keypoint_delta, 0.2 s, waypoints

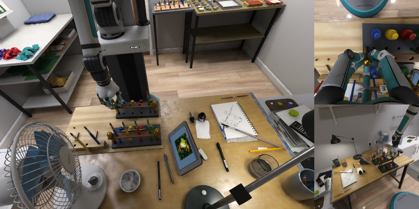R -263 557 492, 0 100 0, 60 0 -80, 18, tips 0 -16 145, 16 -5 146, 10 14 146, -10 14 146, -16 -5 146. Base. Camera 668, -5 76 65, 100 7 0

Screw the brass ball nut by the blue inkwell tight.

R500498500525501512474501488t500526481i464513467m476468467r524468467l536513468 B500500500
